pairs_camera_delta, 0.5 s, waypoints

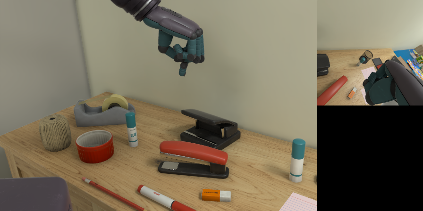R 51 -68 674, 11 91 40, 99 -9 -8, 0, tips 31 55 82, 18 43 123, 6 44 75, -10 40 67, -22 38 60. Camera 487, -8 -92 -40

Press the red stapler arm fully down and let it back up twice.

position x=-16 y=+84 z=+59 rotation rx=+3.9 ry=+2.5 rz=-16.2 thumb thumb_x=-5 thumb_y=-12 thumb_z=+0 index index_x=-4 index_y=+8 index_z=+2 middle middle_x=+0 middle_y=+0 middle_z=+0 ring ring_x=+0 ring_y=+0 ring_z=+0 little little_x=+0 little_y=+0 little_z=+1
